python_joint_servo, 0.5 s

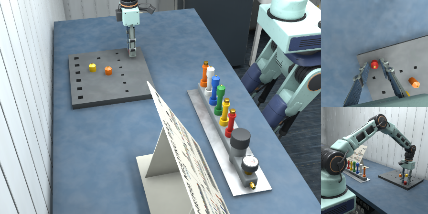R joints -7 53 -19 72 18 57 -15, 643 -40 46, 0 0 -100, -1 100 0, 40. Torso joints 373. Base. Camera 794 1314 834, -15 -77 -62, -98 20 -1
arm.servo_j([-0.126, 0.929, -0.332, 1.261, 0.316, 0.998, -0.261])
arm.gripper.move(0.040)
torso.move(0.373)
base.move(0.000, 0.000, 0.000)

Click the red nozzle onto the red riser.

arm.servo_j([-0.126, 0.928, -0.330, 1.261, 0.314, 0.999, -0.266])
arm.gripper.move(0.000)
